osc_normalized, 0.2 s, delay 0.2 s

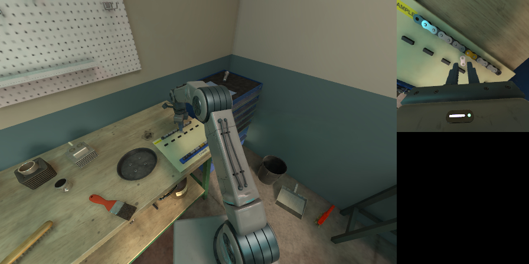R 659 174 55, 0 1 -100, 97 -26 0, 19. Base. Camera 5 141 643, 71 -8 -70, -11 -99 0

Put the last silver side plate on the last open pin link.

[-0.006, 0.001, -0.076, 0.000, 0.000, -0.014, 0.66, 0.000, 0.000, 0.000]
